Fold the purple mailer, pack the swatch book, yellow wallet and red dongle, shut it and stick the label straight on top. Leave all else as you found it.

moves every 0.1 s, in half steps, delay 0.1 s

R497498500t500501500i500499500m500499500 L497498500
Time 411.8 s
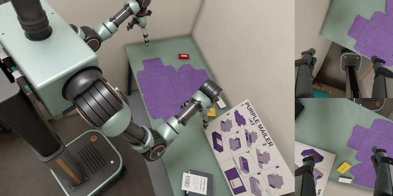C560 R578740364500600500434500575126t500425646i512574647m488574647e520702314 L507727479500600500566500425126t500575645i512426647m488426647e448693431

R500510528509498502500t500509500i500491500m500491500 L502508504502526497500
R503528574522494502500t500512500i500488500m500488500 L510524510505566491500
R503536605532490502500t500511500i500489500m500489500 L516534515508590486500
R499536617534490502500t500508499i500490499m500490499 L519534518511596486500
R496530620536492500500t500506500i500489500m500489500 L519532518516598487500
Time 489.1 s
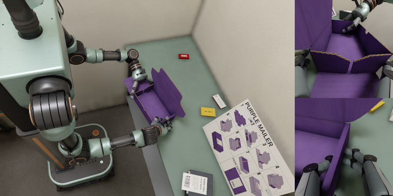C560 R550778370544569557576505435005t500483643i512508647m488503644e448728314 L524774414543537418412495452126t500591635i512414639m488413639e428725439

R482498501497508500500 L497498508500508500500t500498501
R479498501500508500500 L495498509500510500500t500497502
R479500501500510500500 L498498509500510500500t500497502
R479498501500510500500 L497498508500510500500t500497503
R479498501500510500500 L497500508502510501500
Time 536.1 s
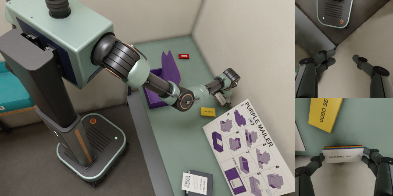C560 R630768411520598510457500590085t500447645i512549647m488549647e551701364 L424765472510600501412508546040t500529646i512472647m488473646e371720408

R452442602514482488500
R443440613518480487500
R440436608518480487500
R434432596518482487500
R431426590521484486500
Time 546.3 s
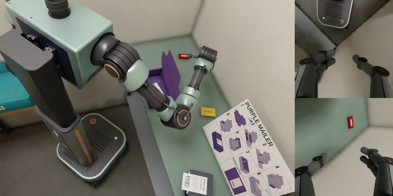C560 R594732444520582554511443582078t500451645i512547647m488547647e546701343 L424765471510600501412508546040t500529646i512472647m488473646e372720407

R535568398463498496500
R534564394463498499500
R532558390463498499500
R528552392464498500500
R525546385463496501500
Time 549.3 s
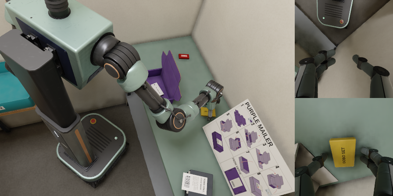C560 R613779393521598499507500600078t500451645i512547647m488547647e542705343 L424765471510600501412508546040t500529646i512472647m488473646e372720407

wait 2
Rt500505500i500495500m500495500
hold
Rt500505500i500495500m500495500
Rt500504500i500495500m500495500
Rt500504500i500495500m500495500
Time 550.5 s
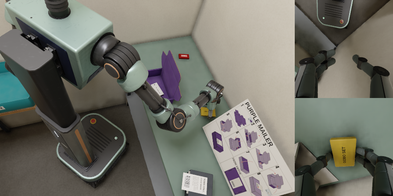C560 R613779392521598499507500600056t500462646i512536647m488536647e542704342 L424765471510600501412508546040t500529646i512472647m488473646e372720407

Rt500505500i500495500m500495500
Rt500502500i500499500m500499500
Rt500506499i500496499m500496499
Rt500511498i500493499m500493499
Rt500512497i500491498m500492498
Rt500512497i500490498m500491498
Rm500490498
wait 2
R490472500
R483442502
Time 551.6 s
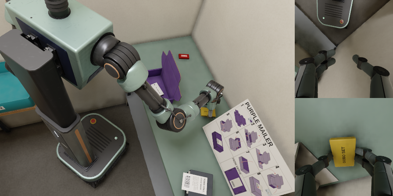C560 R613778392521598499507500600050t500466645i512533647m488532646e542704342 L424765471510600501412508546040t500529646i512472647m488473646e372720407

R478424515503494500500m500494499
R473422534504488498500
R466430568509476495500
R461438600513466493500
R457440614517460491500
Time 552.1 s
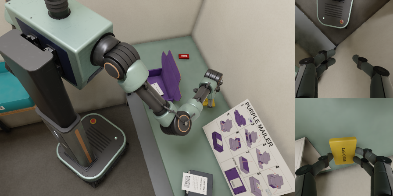C560 R607760403523597507494495600047t500467645i512533647m488529646e545698336 L424765471510600502412508546040t500529646i512472647m488473646e372720407

R457436612517462488500
R456430603517462485500
R454420599518462484500t500511498i500489498m500497500
R452416592518464481500
R451414587519466479500
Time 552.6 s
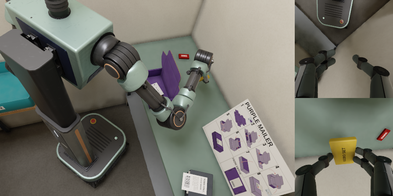C560 R596742432529591531458483589047t500467645i512534647m488529646e542705345 L424765471510600501412508546040t500529646i512472647m488473646e372720407

R449410580519466479500
R450406573517468478500
R445404566517470478500
R441410558518472481500
R434428547516476487500
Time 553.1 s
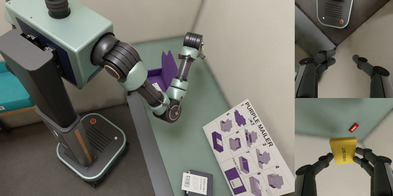C560 R582717453533578554430482569047t500467645i512534647m488529646e539711356 L424765471510600501412508546040t500529646i512472647m488473646e372720407

R426446538515480494500
R417464534515482504500
R412482527513486513500
R403500520510488523500
R395514513508490532500
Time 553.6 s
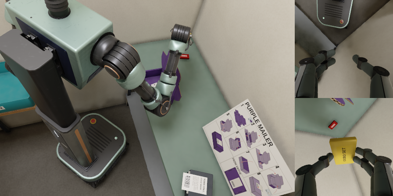C560 R561707463522570568421472554047t500467645i512534647m488529646e530717366 L424765471510600501412508546040t500529646i512472647m488473646e372720407

R391528508504492537500
R389536504502494542500
R400540494498498542500
R419542486491502537500
R442546479487504526500
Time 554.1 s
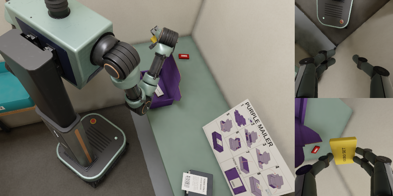C560 R533716464494572570433445550047t500467645i512534647m488529646e510725371 L424765472510600501412508546040t500529646i512472647m488473646e372720407

R460554473483508518500
R482564462477512510500
R499570453472514500500
R519576441466516491500
R530582430463516486500
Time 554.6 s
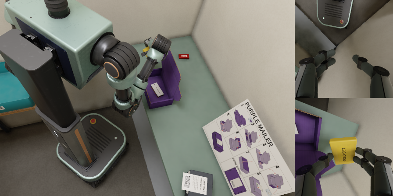C560 R527733455493583555445451567047t500467645i512534647m488529646e495728369 L424765471510600501412508546040t500529646i512472647m488473646e372720407

R539582416458516482500
R540574409456516478500
R539566400455514477500
R530554404457512481500
R520532437472508488500
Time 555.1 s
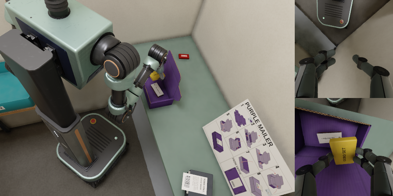C560 R537753431514597519450490586047t500467645i512534647m488529646e488728360 L424765471510600501412508546040t500529646i512472647m488473646e372720407

Ri500487497
hold
R500498500
hold
hold
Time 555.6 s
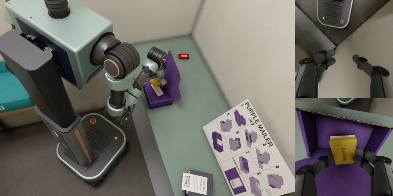C560 R539756425518598510452500588047t500467645i512534647m488529646e486727358 L424765471510600501412508546040t500529646i512472647m488473646e372720407

hold
hold
hold
R500500500
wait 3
R500526497
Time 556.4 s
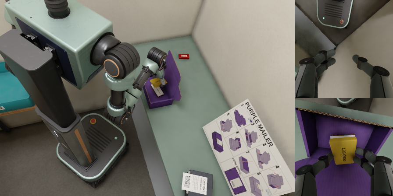C560 R539757425518598510452500588047t500467645i512534647m488529646e487727358 L424765471510599501412508546040t500529646i512472647m488473646e372720407

R500554497
R500566497498500499500
R501562498
R498548499
R498534499
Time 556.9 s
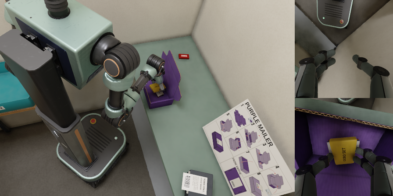C560 R540771425518598509452501588047t500467645i512534647m488529646e484727356 L424765471510599501412508546040t500529646i512472647m488473646e372720407

R498516499
R500508497
R501506498
hold
Rt500508499i500491498m500498501 L494502495499502502500t500504500i500496500m500495500
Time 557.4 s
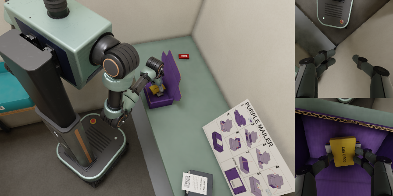C560 R539773425519598511452500588047t500467645i512533647m488529645e484727354 L423765471510599502412508546040t500529646i512472647m488473646e372720407

Rt500503499i500497499m500499500 L457514471495512509500t500508500i500491500m500491500
Rt500499500i500501500m500501500 L423526449492520514500
Rt500498500i500502500m500503500 L440520460491516511500
R500500497t500497500i500503500m500504501 L478506485
R503478500t500496500i500504500m500506501 Lt500501500
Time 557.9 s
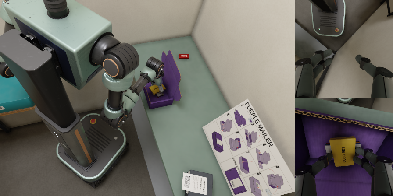C560 R539773425519598511452500588051t500464645i512535647m488530645e484727354 L412769464503600496417505555055t500537646i512464647m488464646e359714406

R504452501t500493500i500506500m500512501
R502430501500500500500m500510501 L500498500
R497424495500498500500
R486448473496490499500
R476474456491484498500
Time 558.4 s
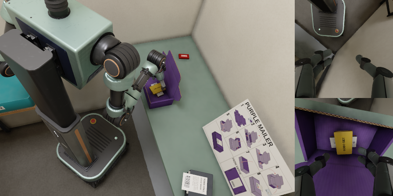C560 R539759424519598510451500587066t500457645i512541647m488541646e486727356 L412769464502600495417504555056t500537646i512464647m488464646e358714407

R482494465493488499500
hold
hold
hold
hold
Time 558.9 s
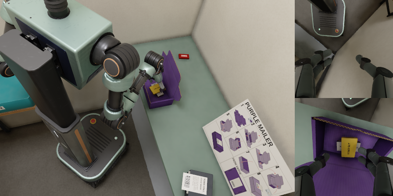C560 R536758419519598508445504583067t500457645i512541646m488542646e483726352 L412769464502600496417504555056t500537646i512464647m488464646e358714407

hold
B500499495
B500497486
B500494476
B500492466
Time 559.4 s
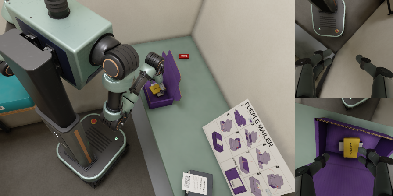C560 R537758416519598507447504585067t500457645i512541646m488542646e483726351 L414769464502600495418505557056t500537646i512464647m488464646e359714408

B501490456
B501488447
B500486440
B500484433
B500483429
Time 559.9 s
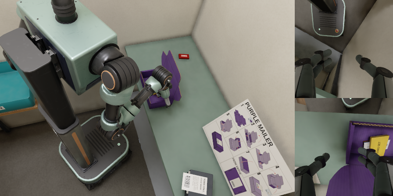C560 R546758392520598503464504593067t500457645i512541646m488542646e481726340 L434769462501600495430505571056t500537646i512464647m488464646e369714416

B500482425
B500482420
B500482419
R498498499 B500482421
B500481421
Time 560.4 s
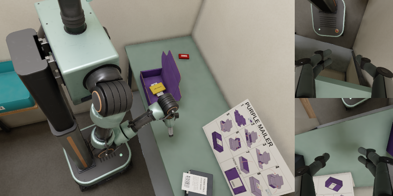C560 R551758353520598498492504600067t500457645i512541646m488542646e473726322 L464769452500600495454504588056t500537646i512464647m488464646e387714427

B500481421
B500483427
B501484432
B501486437
B500487442
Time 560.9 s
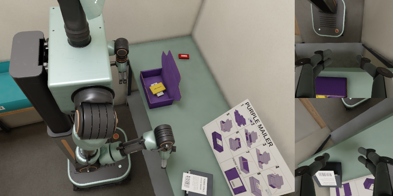C560 R544758315518598493520504598067t500457645i512541646m488542646e461726307 L488769435498600495480504598056t500537646i512464647m488464646e408714432

B500489451
B500491461
B501493469
B500495479
B500497489
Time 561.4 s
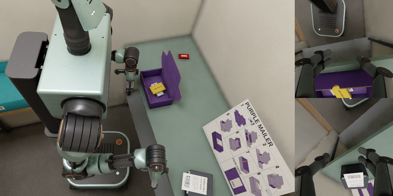C560 R536758296517598490535504594067t500457645i512541646m488542646e451726300 L499769423498600496495504600056t500537646i512464647m488464646e421714432

hold
hold
hold
hold
hold
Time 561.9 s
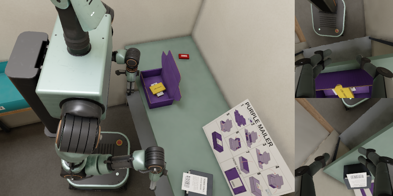C560 R535758295517598489536504593067t500457645i512541646m488542646e450726299 L499769422498600495496504600056t500537646i512464647m488464646e422714432

R457516519508486506500 L508510547517514504500
R415532540517472511500 L518518596535530507500
R396532550520468511500 L524516621540534511500
R401522547518470509500 L527506626541532512500
R438512530512482507500 L533494629544530512500
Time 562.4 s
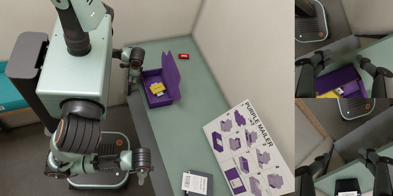C560 R518764303511599503518495598067t500457645i512541646m488542646e436722300 L504772442493598519516482597056t500537646i512464647m488464646e428715442

L537484630544528512500
L542478623540524514500
L550474624537520514500
L556472622530514514500
L563472617523510513500
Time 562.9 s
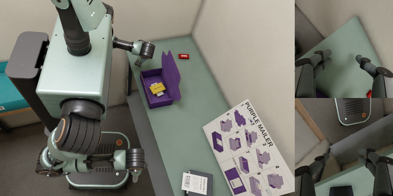C560 R513765306508599507513492599067t500457645i512541646m488542646e429719300 L515767478490583555541453578056t500537646i512464647m488464646e442713460

L569476606513504510500
R498500499 L573482594505498504500
L581492575491492495500
L590502551480486487500
L599512520467482477500
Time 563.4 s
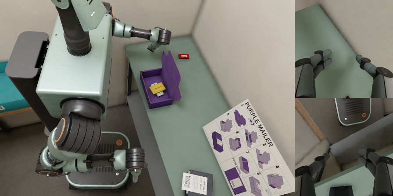C560 R513765306508599507513492599067t500457645i512541646m488542646e429719300 L536763503486581557542453578056t500537646i512464647m488464646e462709472

L611518496458478469500
L623512478450474463500
L630502468448474459500
L631484464450472457500
L630470463451472459500
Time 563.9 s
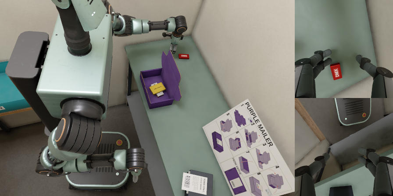C560 R513765306508599507513492599067t500457645i512541646m488542646e429719300 L568767500505598517511482598056t500537646i512464647m488464646e485706471

L581474475468482472500
L526488490
hold
hold
L496498499500500500500
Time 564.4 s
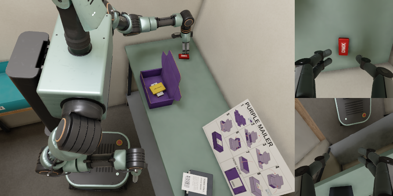C560 R513765306508599507513492599067t500457645i512541646m488542646e429719300 L583763495520598500499500600056t500537646i512464647m488464646e495703470

hold
R500500497
R500500497
R498500496
hold
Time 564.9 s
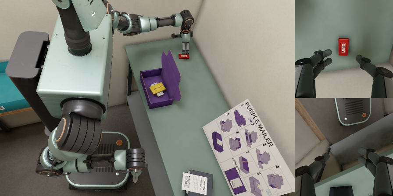C560 R513765306508599507513492599067t500457645i512541646m488542646e429719300 L583763495520598500499500600056t500537646i512464647m488464646e495703470

L498498499
hold
L502514497
L505540494501498498500
L508554493501496498500
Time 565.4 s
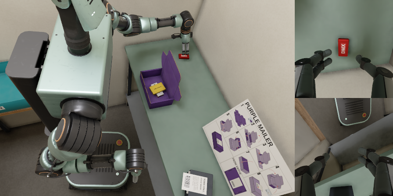C560 R513765305508599507513492599067t500457645i512541646m488542646e429719299 L583766495520598500499500600056t500537646i512464647m488464646e496703470

L508548496501498498500
L508540496
L506536499
L504526498
L501512498
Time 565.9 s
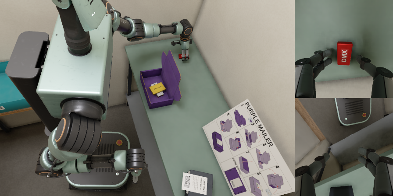C560 R513765305508599507513492599067t500457645i512541646m488542646e429719299 L585778495520598500497500600056t500537646i512464647m488464646e501704464

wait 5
L498496499
hold
hold
L498496499t500495500i500505500m500505500
hold
Lt500495500i500505500m500505500
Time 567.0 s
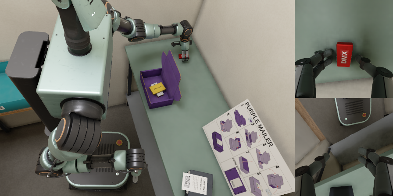C560 R513765305508599507513492599067t500457645i512541646m488542646e429719299 L586779495521598501498500600052t500535646i512465647m488466646e502704463

Lt500495500i500505500m500505500
Lt500495500i500505500m500505500
Lt500495500i500505500m500505500
Lt500494500i500505500m500505500
Lt500494500i500505500m500505500
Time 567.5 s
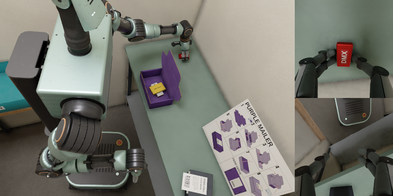C560 R513765305508599507513492599067t500457645i512541646m488542646e429719299 L586779495521598501497500600038t500528646i512473647m488473646e502704463

Lt500494500i500505500m500505500
Lt500498500i500501500m500501500
Lt500495498i500503499m500503499
Lt500490496i500507498m500506498
Lt500488496i500509498m500509498
hold
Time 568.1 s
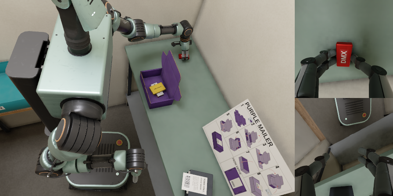C560 R513765305508599507513492599067t500457645i512541646m488542646e429719299 L586779495521598501497500600032t500525646i512475647m488475647e502704463

Li500510498m500509498
hold
hold
L494478498
L490458497
L487434494
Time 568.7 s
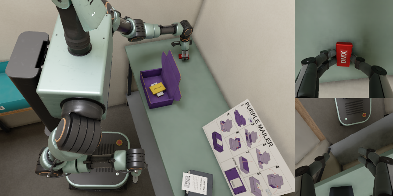C560 R513765305508599507513492599067t500457645i512541646m488542646e429719299 L586778494520598501497500600030t500523645i512475647m488477646e501704464

L488422486498504496500t500489497i500512496m500504499
L509428453496516489500
L531440420494530482500
L540446399492536478500
L540444389492538475500
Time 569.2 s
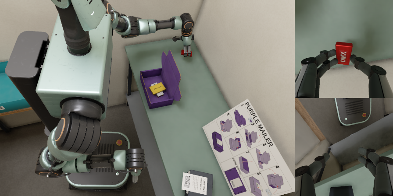C560 R513765305508599507513492599067t500457645i512541646m488542646e429719299 L587761485528596496509502600028t500523645i512475647m488479646e494705468

L533440385492538475500
L524436389493538474500
L516434387491538473500
L509432389491538473500
L502428389492538471500
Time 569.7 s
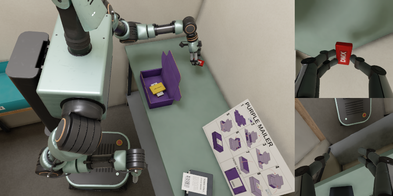C560 R513765305508599507513492599067t500457645i512541646m488542646e429719299 L596745455544587477543502590028t500523645i512475647m488479646e492710463

L494426393494536472500
L485424394494536472500
L478422396492536471500
L467424397490532474500
L456428401488528480500
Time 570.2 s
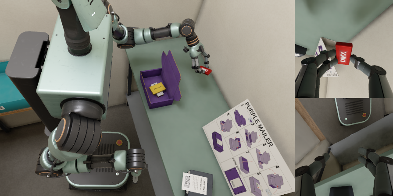C560 R513765305508599507513492599067t500457645i512541646m488542646e429719299 L594725426554572455570492571028t500523645i512475647m488479646e490714458

L442442405482524491500
L429454410476518504500
L416468415474512520500
L404478421471508533500
L396486428472504544500
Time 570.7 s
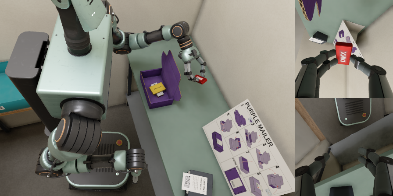C560 R513765305508599507513492599067t500457645i512541646m488542646e429719299 L580711403548560436581497558028t500523645i512475647m488479646e485719452

L395496439476500550500
L402522460484498552500
L414554483496494553500
L440584511509480553500
L459602532521466550500
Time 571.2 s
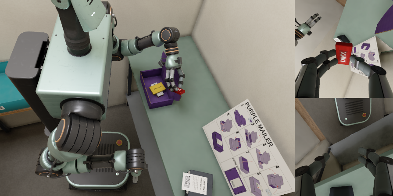C560 R513765305508599507513492599067t500457645i512541646m488542646e430719299 L551715387520562425570544555028t500523645i512475647m488479646e476723445

L474608548529452546500
L478608559535444546500
L475602567538440543500
L468594572541440538500
L473572573544446522500
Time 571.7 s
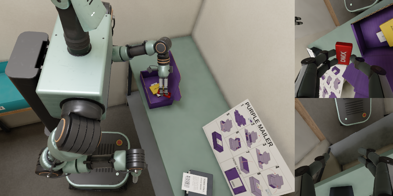C560 R513765305508599507513492599067t500457645i512541646m488542646e430719299 L543744401515586452516546588028t500523645i512475647m488479646e462726438

L481554575548454510500
L492528578552464498500
L497510577552474493500
L499500550535486495500
L499496517i500513496
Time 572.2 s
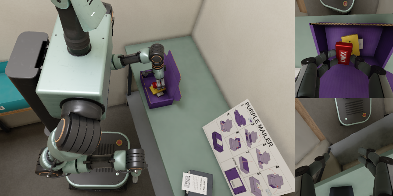C560 R513765305508599507513492599067t500457645i512541646m488542646e430719299 L539757422519598499475505597028t500523645i512475647m488479646e454727425

hold
hold
hold
L500498500501500498500
L504510501
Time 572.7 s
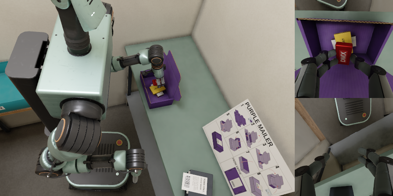C560 R513765305508599507513492599067t500457645i512541646m488542646e430719299 L539756425519598505474500596028t500523645i512475647m488479646e453727423

L510532503
L511546506501498498500
L505552504
L500546500
L498534499
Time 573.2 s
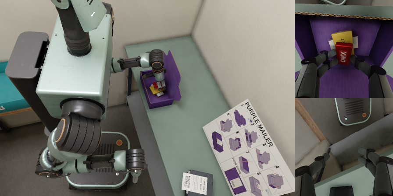C560 R513765305508599507513492599067t500457645i512541646m488542646e430719299 L541765426520598506473499596028t500523645i512475647m488479646e452727422

L498520499
hold
Lm500503501
hold
hold
